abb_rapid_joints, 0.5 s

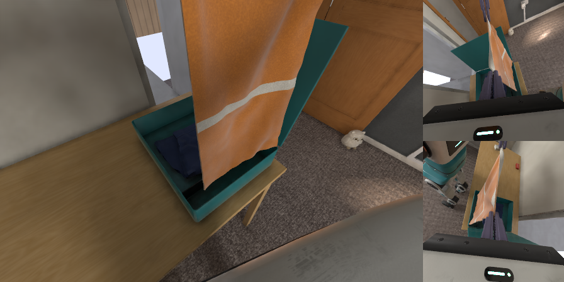R joints 149 43 -126 44 153 -115 -98, 448 -334 1355, 9 58 -81, 91 29 31, 3. L joints 133 24 -71 100 111 -75 12, 364 -72 1353, 43 -60 -68, -90 -29 -31, 4. Torso joints 370. Base. Head -20 49. Camera 144 -27 1336, 62 -23 -75, -34 -94 0
T_ROB_R: MoveAbsJ [148.7,43.2,-126.4,44.4,153.0,-115.2,-97.7], vmax, fine, tool0;
T_ROB_R: g_MoveTo 3.4;
T_ROB_L: MoveAbsJ [133.0,24.4,-70.7,99.7,111.1,-75.3,11.6], vmax, fine, tool0;
T_ROB_L: g_MoveTo 3.8;
Set_torso [369.6];
Set_base [0.0,0.0,0.0];
Set_head [-20.0,48.6];

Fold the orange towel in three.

T_ROB_R: MoveAbsJ [147.7,42.9,-126.0,44.9,152.5,-113.6,-97.8], vmax, fine, tool0;
T_ROB_R: g_MoveTo 3.6;
T_ROB_L: MoveAbsJ [132.3,24.8,-71.0,99.0,110.9,-75.9,10.5], vmax, fine, tool0;
T_ROB_L: g_MoveTo 4.1;
